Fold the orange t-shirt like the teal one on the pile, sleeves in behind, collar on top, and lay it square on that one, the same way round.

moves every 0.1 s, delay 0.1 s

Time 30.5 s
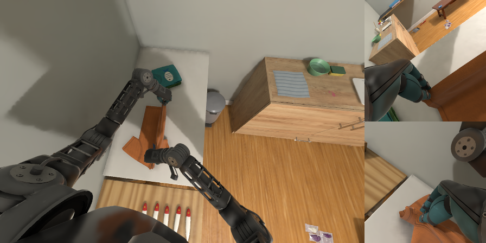C570 R460681263485599502402485511001t514537625i520552626m504553626r487550622e556642200 L469681345485599502402485510000t513460625i522449626m502449625r488453622e412636273

R486487501501500506500 L486487502500500506500
R487488501500500505500 L487487503501500505500
R487488501500500505500 L488488502501500505500
R488488501500500505500 L488488501500500506500
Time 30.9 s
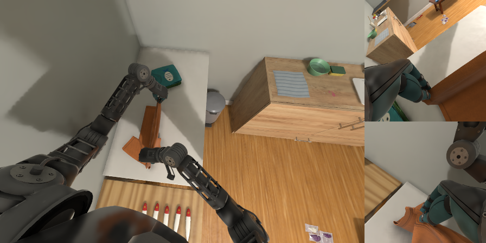C570 R454675263477597502403477510001t514537625i520552626m504553626r487550622e553643201 L463676346477597503403477510000t513460625i522449626m502449626r488453622e408634274

R489489501501500505500 L489488502500500505500
R489490501501500505500 L490489502500500505500
R490491500500500505500 L490491501501500504500
R492492500500500504500 L491492501501500504500
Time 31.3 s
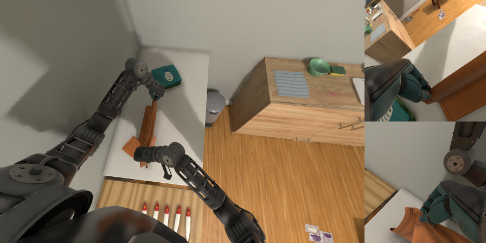C570 R449670264470595503405469510001t514537625i520552626m504553626r487550622e551643201 L458671346469595503405469510000t513460625i522449626m502449626r488453622e406632276

R493493500500500503500 L493494501500500503500
L496496501
hold
hold
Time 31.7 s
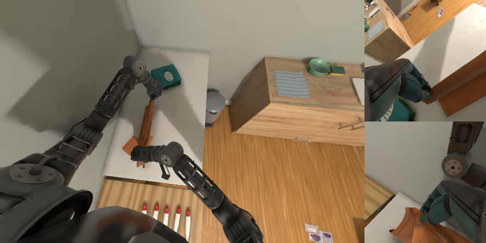C570 R447668264466594503406466510001t514537625i520552626m504553626r487550622e549643201 L456668346467594503406466510000t513460625i522449626m502449626r488453622e404631277

hold
hold
hold
hold
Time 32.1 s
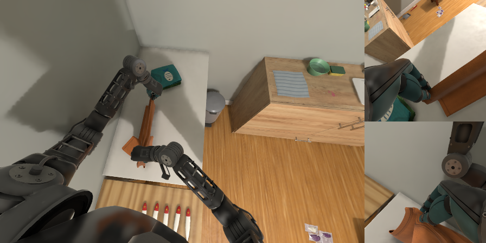C570 R447668264466594503406466510001t514537625i520552626m504553626r487550622e549643201 L456668346466594503406466510000t513460625i522449626m502449626r488453622e404631277

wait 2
R502502500501500501500 L503502501500500501500
R506504500 L507504500
R510506499500500502500 L511506500501500501500
R512507498 L512507499501500502500
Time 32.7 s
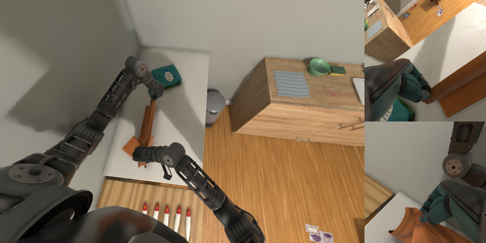C570 R448669264465594504407465510001t514537625i520552626m504553626r487550622e551643200 L457670346465594503407465510000t513460625i522449626m502449626r488453622e405631278

R511507498500500502500 L511508499500500502500
R511508499500500502500 L511508499500500502500
R512509499500500502500 L512509499500500503500
R513510498500500503500 L513510499
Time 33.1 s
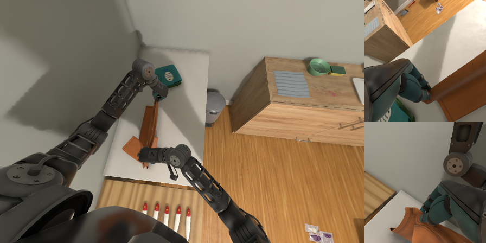C570 R453672263463593504408463510001t514537625i520552626m504553626r487550623e554643197 L462673346462593503408462510000t513460625i522449626m502449626r488453622e408632278

R513511498500500503500 L513511499501501502500
R512512498500500503500 L513512498501501503500
R512513498500500503500 L513512499501500503500
R513513499500500503500 L513512499500500503500
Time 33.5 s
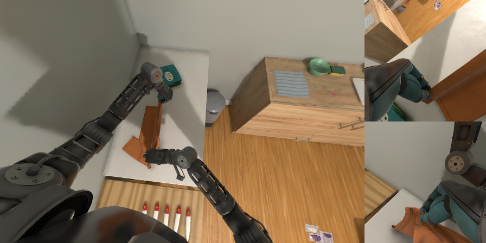C570 R459677263459591504410458510001t514537625i520552626m504553626r487550623e558643194 L468678345459591504410458510000t513460625i522449626m502449626r488453622e413632279

R513513498500500503500 L513512499500500503500
R513512498500500503500 L513512499501500503500
R512512498501500503500 L513512498501500503500
R512512499501500503500 L512512498501500503500
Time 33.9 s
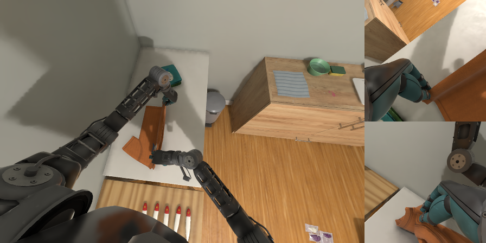C570 R463682262455589504411455510001t514537625i520552626m504553626r487550623e561643190 L472683345455589505411455510000t513460625i522449626m502449626r488453622e418633280

R512512498500500503500 L512512499501500503500
R512512498500500503500 L512511499500500503500
R511512498500500503500 L511511499500500503500
R510511499500500503500 L510511499501500503500
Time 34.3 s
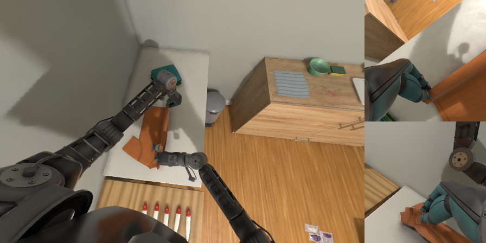C570 R469688262451587505414451509001t514537625i520552626m504553626r487550623e562643187 L478688344450587505414450509000t513460625i522449626m502449626r488453622e423633281

R509510499500500503500 L509510499501500502500
R509509499500500503500 L509509499501500502500
R509509499500500502500 L509508500500500502500
R507508498500500502500 L508507500500501502500
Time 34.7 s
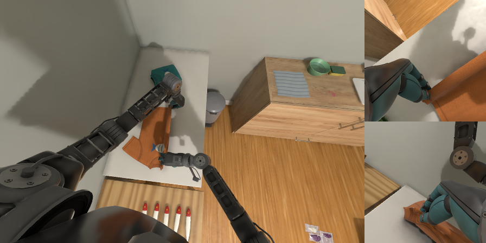C570 R473692261447585505416447509001t514537625i520552626m504553626r487550623e562644185 L482693344447585505416447509000t513460625i522449626m502449626r488453622e427633281

R504504499 L504504500
hold
hold
hold
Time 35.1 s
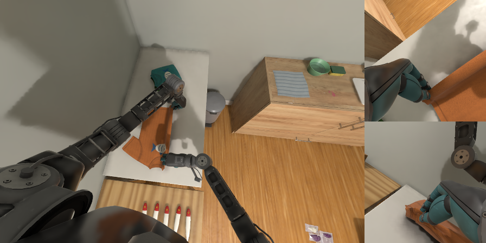C570 R474694261446584505417446509001t514537625i520552626m504553626r487550623e562644184 L483694344446584506416446509000t513460625i522449626m502449626r488453622e430633282

hold
R502502500 L502502500500500501500
R505505499501500501500 L505504500500500502500
R507506499501500502500 L508505499500500502500
R508507499500500503500 L508506499501500502500
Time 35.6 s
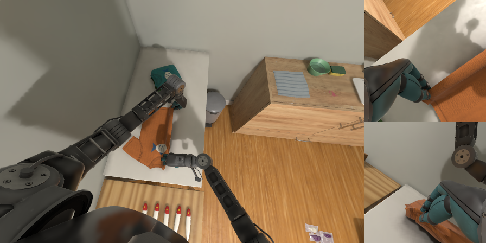C570 R475694261446584506417445509001t514537625i520552626m504553626r487550623e563644184 L484695344445584506417445509000t513460625i522449626m502449626r488453622e431632282

R508507499500500503500 L508507500501500502500
R508507499500500502500 L508507500500500503500
R509508498500500502500 L509507499
R509508498500500502500 L510507499501500502500
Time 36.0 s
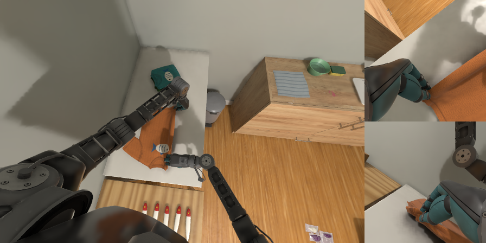C570 R478697261443582506419442509001t514537625i520552626m504553626r487550623e562644183 L487698343443582506419442509000t513460625i522449626m502449626r488453622e436631283

R508507498500500502500 L509506499501500502500
R508506499500500502500 L508506499500500502500
R508506499500500502500 L507505500
R506504499 L506504500501500501500
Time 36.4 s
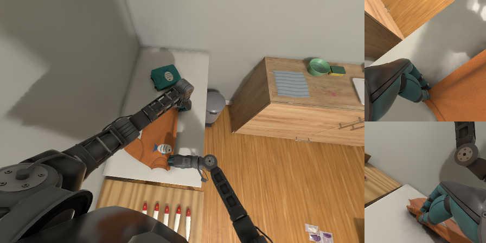C570 R482700260440580506421440509000t514537625i520552626m504553626r487550623e562644182 L491700343440580506421440509000t513460625i522449626m502449626r488453622e441630284

R503503500
hold
L500500500
hold
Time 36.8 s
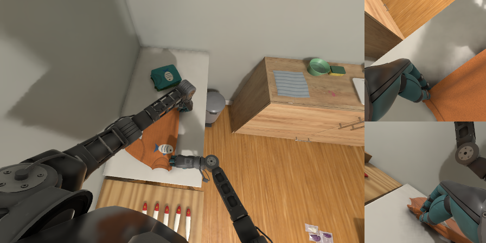C570 R484702260439579507421439508000t514537625i520553626m504553626r487550623e562644182 L493702343439579507421439508000t513460625i522449626m502449626r488453622e443630284

Lt506466483
Rt504526489i500486494m500494496r500502500 Lt505476489i498513494m502504496r499495500
R501500500t502506496i501502499m500505498r501506499 Lt503497497i499497499m501493499r500490500
Rt501491499i500513500m500510498r500518501 Lt502511499i499487500m501489499r499479502
Rt501488499i499511499m500512499r501514499 Lt502515500i499485499m501487500r500485501
Rt501486500i499513499m500510500r500511499 Lt501516501i499486499m501489501r500490499
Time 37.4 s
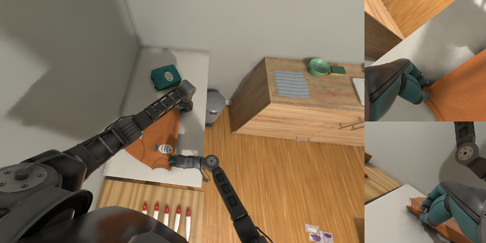C570 R484702260439579507421439508005t514538624i522557626m504558625r487558622e562644182 L493702343439579507421439508003t515461623i522444626m504442625r487442622e443630284

Rt500494501i499506500m500505501r500503499 Lt500507501i500494500m500494501
R500499500i500502500 Lt500501500i500499500m500499500
Ri500499500m500499500r500499500
Rt500501500m500499500 L501500500
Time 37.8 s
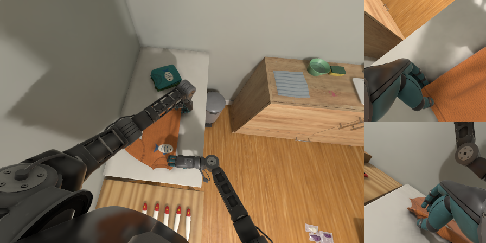C570 R484701260439579506421439508027t515526625i521568625m504568625r487568622e562644182 L493702343439579507421439508027t515475625i521432625m504432625r487433621e443630284

Li500501500
R501499500 L501499500
hold
hold
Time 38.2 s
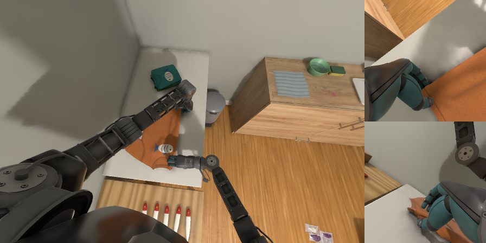C570 R484701260439579506421439508025t515527625i521567625m504567625r487567622e562644182 L493702343439579507421439508025t515474624i521433625m504433625r487432621e443630284

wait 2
R504499499t500497500i500503500m500503500r500503500 L504498500t500503500i500497500m500497500r500497500
R508497499 L508497499499500499500
R511496499500500499500 L511496499
R510495499500500498500 L511495499500500499500
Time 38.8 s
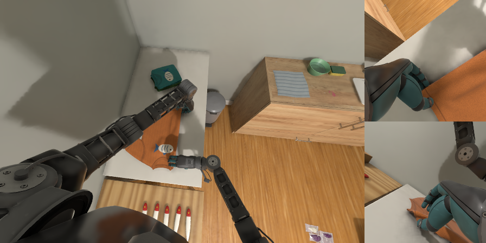C570 R486701260439579507421439508029t515525625i521569625m504569625r487569622e563644181 L495701342439579506421439508029t515476624i521431625m504431625r487430621e444629284

R510494499 L510494499
R510493499500500498500 L510493498500500498500
R509492499499500497500 L509492499500500496500
R508491499499500495500 L508491499499500494500
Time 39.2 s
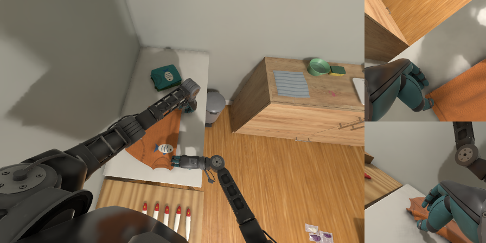C570 R491698259441581507420441508031t515524625i521570625m504570625r487570622e567642180 L500698342441580506420441508031t515477624i521430625m504430625r487429621e446629284

R506490499499500493500 L506490500499500493500
R505489499499500491500 L505489500499500492500
R505488500499500491500 L505488500499500491500
R505488500499500491500 L504488500499500491500
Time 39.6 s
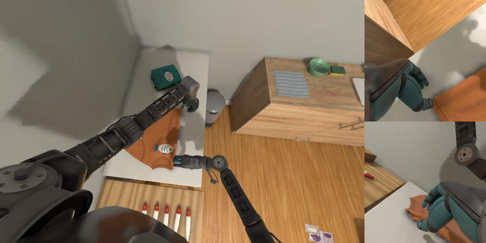C570 R494694259450586505414450509031t515524625i521570625m504570625r487570622e572640179 L503694342449586505414449509031t515477624i521430625m504430625r487429621e444630283

R503488500499499492500e514493505 L503488500499500492500e487502500
R502487500499500492500 L502488500499500492500e486501502
R501488501499500493500 L501488500499500493500e488501500
R501490500500500494500 L500490499499500494500
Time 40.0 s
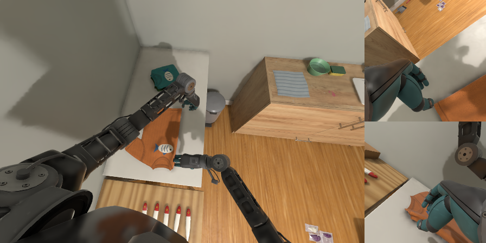C570 R496689259461592504408461510031t515524625i521570625m504570625r487570622e578637181 L505689342461592504409461510031t515477624i521430625m504430625r487429621e439631283

R500494499500500497500 L500495499
hold
hold
hold
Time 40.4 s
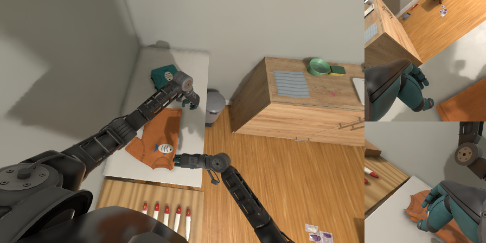C570 R496686259466594504406466510031t515524625i521570625m504570625r487570622e580637181 L505687341466594504407466510031t515477624i521430625m504430625r487429621e437631283

Le503502497
Le509505492
Le513507488
L501500499e514506487
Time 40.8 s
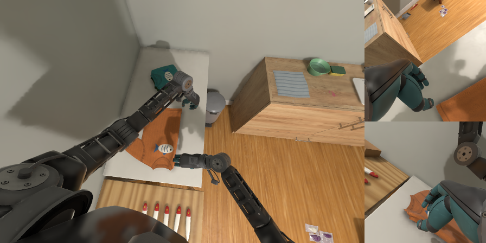C570 R496686259466594504407466510031t515524625i521570625m504570625r487570622e580637181 L505686341466594504407466510031t515477624i521430625m504430625r487429621e439632281

L501500499500500500500e510504491
hold
hold
R499500500r500501500 L498500501t500501500i500499500m500498500r500499500
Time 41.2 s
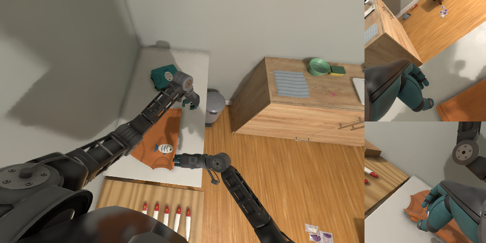C570 R496686259466594504407466510031t515524625i521570625m504570625r487570622e579637181 L505686341466594504407466510031t515477624i521430625m504430625r487429621e443634278

R494500501500500498500t500494500i500506500m500506500r500507500 L493500501500500498500t500506500i500494500m500494500r500494500e490500502
R487500503499500497500 L487500501500500497500i500494500m500494500e481501503
R481499504499500497500m500505500 L482500502499500496500e479503501
R481500503499500496500r500501500 L481500502499500496500
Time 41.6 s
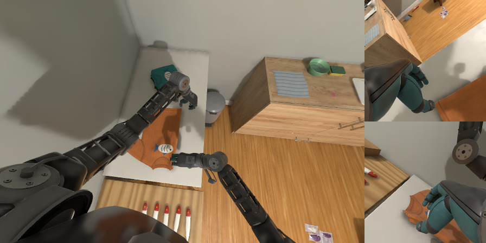C570 R493686260469595503406469510041t515519625i521575625m504575625r487576622e578637183 L501687342469595504406468510042t515482624i521425625m504425625r487424621e438634278

R481499504500500495500 L480500502499500495500
R479499504500500495500 L479501502499500495500
R477499505500500495500 L477500503500500495500
R477500505499500494500 L476500503500500495500
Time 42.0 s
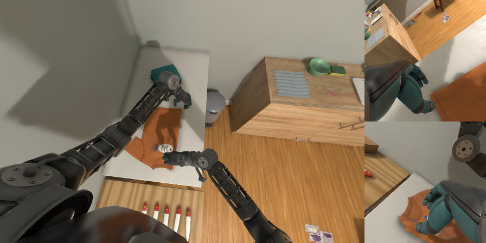C570 R484686261475597503404475510043t515518625i521576625m504576625r487577622e573639188 L493686343476597503404476510043t515482624i521424625m504424625r487423621e431636277

R476500505499500494500 L476500502499500494500
R475500505500500494500 L475500503499500494500
R475500505500500494500 L474501503499500494500
R475500504499500495500 L475501502499500495500
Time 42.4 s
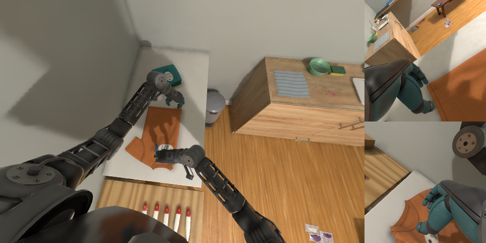C570 R474686263484599502402484510043t515518625i521576625m504576625r487577622e566640195 L483686344484599502402484511043t515482624i521424625m504424625r487423621e422637274

R474502504499500495500 L474502503499500495500
R474504506500500495500 L474505503499500495500
R474506506500500495500 L473507503499499495500
R475508505500500496500 L474508502500499496500
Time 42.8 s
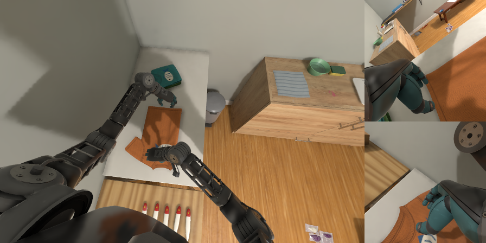C570 R463687265492600501401492510043t515518625i521576625m504576625r487577622e557641202 L472688345492600501401492511043t515482624i521424625m504424625r487423621e415638271

R477510504500500496500 L477510502500500496500
R479510504500500496500 L479511502499500496500
R482510503500500496500e485495513 L482511502499500496500
R485511503500500497500e491493516 L485511501500500497500
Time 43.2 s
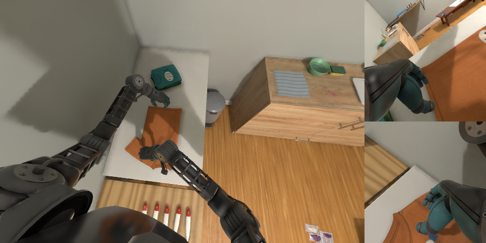C570 R453691267498600500401498510043t515518625i521576625m504576625r487577622e547641208 L462692346498600500401498510043t515482624i521424625m504424625r487423621e410638269

R489513502e496492516 L489513501
R491515502e498493515 L491515501
R492515501e499493514 L492515501
R494514501e499494512 L493514501
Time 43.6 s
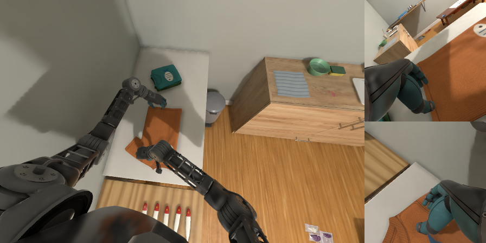C570 R449698268501600500401501510043t515518625i521576625m504576625r487577622e544638215 L457698346500600500401500510043t515482624i521424625m504424625r487423621e409637269

R497508501e499496507 L496508500
hold
R500500500
hold
L500501500
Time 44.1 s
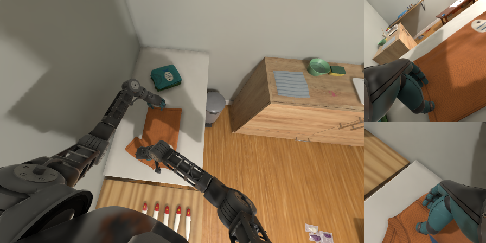C570 R447701268500600500401500510043t515518625i521576625m504576625r487577622e544636218 L456701346500600500401500510043t515482624i521424625m504424625r487423621e409637269

R500501499 L500502500
R499503499 L500502500
R499504499 L500503500
R499504499 L500504500
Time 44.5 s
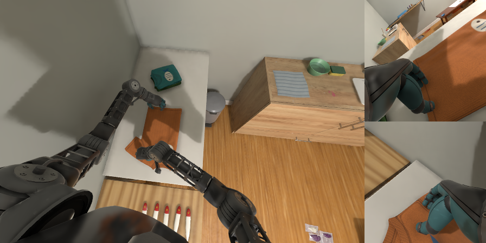C570 R447701268500600500401500510043t515518625i521576625m504576625r487577622e544636218 L456702346500600500401500511043t515482624i521424625m504424625r487423621e409637269

R499504499 L500505500
R499504499 L500505500
R499504499 L499505500
R499504499 L499504500
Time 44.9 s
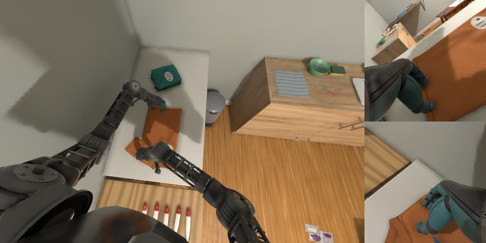C570 R447703268500600500401500510043t515518625i521576625m504576625r487577622e543636217 L456704346500600500401500510043t515482624i521424625m504424625r487423621e410637269

R499504499 L500504500
R499503499 L500503500
R500503498
Ri500501500m500502500 Lt499500500
hold
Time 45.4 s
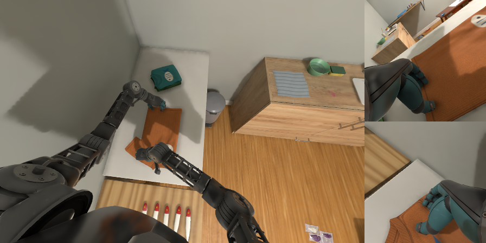C570 R446704267500600500401500510043t515517625i521575625m504575625r487577622e542637217 L456705346500600500401500510043t516483624i521424625m504424625r487423621e410637269

hold
Rm501502501 Li500499500
Rt501500500i500501501
Lm499499501
Ri500502501
R501503499t501503500i500498500m500499501r500497500 Lt499498500i499502500m500502500r501502500
R502503499t500506500i500494500m499496501r500495500 L500503498t499495500i500505500m500505500r501505500
R503503499m499495500r500495500 L501503498
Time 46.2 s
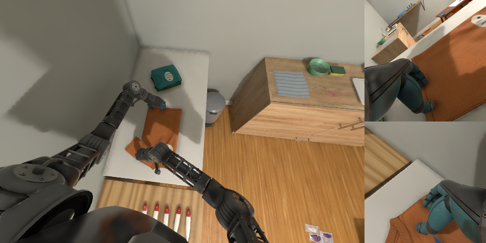C570 R446704267500600500401500510042t515518625i521575626m504576625r487575622e542637217 L456705346500600500401500511042t515482624i521425625m504425625r487424621e410637269

R504503498t500505500i500494500m500494500r500494500 L502502498i500505500m500505500r500505500
R505503498t500505500i500493500m500494500r500494500 L503502498t500496500i500504500m500505500r500505500
Rt500505500i500493500m500495500r500494500 L503503498t500496500i500504500m500505500r500505500
R504503499t500505500i500493500m500495500r500494500 L503503498t500496500i500504500m500505500r500505500
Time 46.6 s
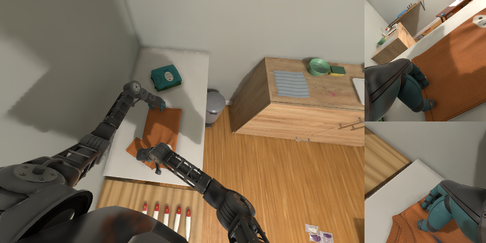C570 R447704267500600501401500510028t515524625i521567626m504568625r487568622e543637217 L456705346500600500401500510032t515478624i521431625m504431625r488431621e410638269

R504503499t500505500i500493500m500495500r500494500 L503502498t500496500i500504500m500505500r500505500
R505503499t500506500i500493500m500495500r500494500 L503502498t500495500i500504500m500505500r500505500
R505503499t500506500i500493500m500495500r500494500 L503503498t500495500i500504500m500505500r500505500
R504503499t500506499i500493499m500495500r500494500 Lt500495500i500504500m500505500r500505500
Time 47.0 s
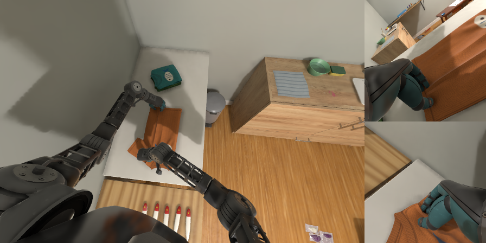C570 R448704267500600500401500510016t515530625i521559626m504562625r487560622e544637216 L457705346500600500401500510023t515474625i521436625m504437625r488437621e411638269

R504503498t500506499i500492499m500495500r500494500 L503503498t500495500i500504500m500505500r500505500
R504503498t500506500i500493499m500495500r500494500 L503503498t500495500i500504500m500505500r500505500
R505502499i500494499m500495500r500494500 L503503498t500494500i500504500m500505500r500505500
R505502499t501505500i500495499m500495500r500494499 L503503498t500494500i500504500m500505500r500505500
